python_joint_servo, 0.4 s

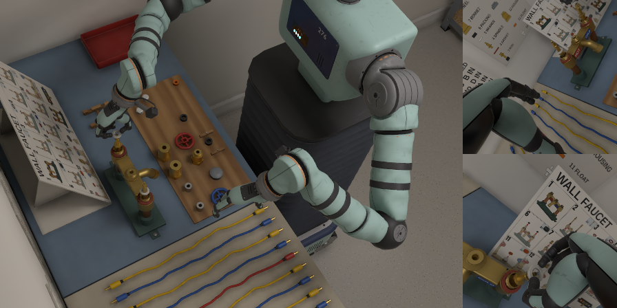R joints 64 26 -46 82 74 -110 99, 564 -68 208, -15 7 -99, 98 -16 -16, 9, tips 14 23 91, 15 53 92, 5 37 58. L joints 22 49 -5 131 89 -114 60, 410 254 245, 0 0 -100, -94 34 0, 81, tips 13 10 103, 18 -89 104, 3 -90 105. Torso joints 343. Base. Camera 813 695 1458, -32 -40 -86, -86 50 9
right.servo_j([1.113, 0.460, -0.802, 1.438, 1.291, -1.928, 1.726])
right.gripper.move(0.009)
right.move_thumb(0.014, 0.023, 0.091)
right.move_index(0.015, 0.053, 0.092)
right.move_middle(0.005, 0.037, 0.058)
left.servo_j([0.378, 0.851, -0.079, 2.279, 1.553, -1.985, 1.047])
left.gripper.move(0.081)
left.move_thumb(0.013, 0.010, 0.103)
left.move_index(0.018, -0.089, 0.104)
left.move_middle(0.003, -0.090, 0.105)
torso.move(0.343)
base.move(0.000, 0.000, 0.000)

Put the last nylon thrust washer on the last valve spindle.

right.servo_j([1.080, 0.440, -0.828, 1.406, 1.227, -1.867, 1.699])
right.gripper.move(0.007)
right.move_thumb(0.014, 0.024, 0.090)
right.move_index(0.015, 0.051, 0.091)
